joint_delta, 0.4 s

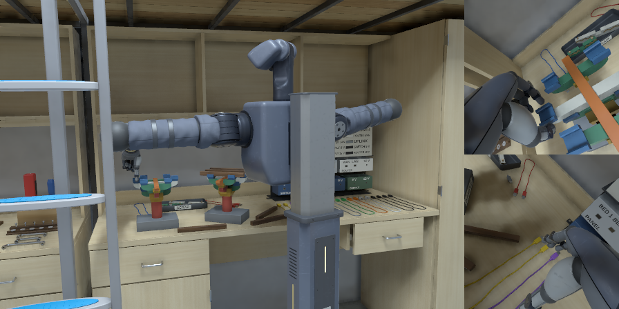R joints 15 101 -35 128 88 -35 23, 383 -325 157, -18 20 -96, 96 26 -12, 96, tips 15 -12 123, 21 106 124, 4 106 125, -13 107 122, -28 104 102. L joints 77 85 -77 109 80 -52 15, 513 412 215, 2 0 -100, -98 20 -2, 21, tips 15 -22 124, 15 -73 125, 6 -43 73, -10 -41 64, -21 -39 59. Torso joints 677. Base. Camera -1040 752 478, 89 -45 -11, -45 -89 -2

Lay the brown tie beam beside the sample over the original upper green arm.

R500500500499501500499500t500500500 L525489527509501447526499t500497500i500503500m500500501r500501501l500500500 B500500500
